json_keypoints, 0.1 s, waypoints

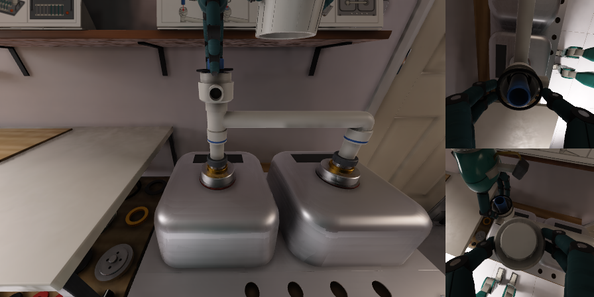R 451 -86 345, 55 20 -81, 35 -94 0, 69, tips 0 -45 145, 12 41 147, -12 42 147. L 554 17 262, 0 0 -100, -100 -5 0, 70, tips 0 44 145, 12 -43 146, -12 -43 147. Base. Head 0 30. Camera 198 0 267, 87 0 -50, 0 -100 0
{"right": {"points": [385.2, -110.3, 442.7, 435.4, -44.4, 345.1, 466.6, -128.0, 345.4], "thumb": [0.0, -44.6, 145.4], "index": [11.5, 41.2, 146.6], "middle": [-11.5, 42.2, 146.5]}, "left": {"points": [554.0, 17.4, 381.7, 508.8, 15.1, 261.8, 598.7, 19.9, 261.7], "thumb": [0.0, 43.9, 145.3], "index": [11.5, -43.3, 146.4], "middle": [-11.5, -43.3, 146.9]}, "base": [0.0, 0.0, 0.000], "head": [0.000, 0.522]}

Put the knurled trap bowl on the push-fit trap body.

{"right": {"points": [385.3, -111.2, 442.4, 438.1, -51.4, 345.4, 464.5, -121.1, 345.4], "thumb": [0.0, -15.9, 139.5], "index": [11.5, 16.3, 141.7], "middle": [-11.5, 18.3, 142.6]}, "left": {"points": [553.9, 17.3, 378.8, 516.0, 15.4, 258.9, 591.6, 19.4, 258.7], "thumb": [0.0, 37.1, 144.9], "index": [11.5, -38.2, 146.2], "middle": [-11.5, -38.1, 146.7]}, "base": [-0.1, 0.0, 0.000], "head": [-0.004, 0.520]}
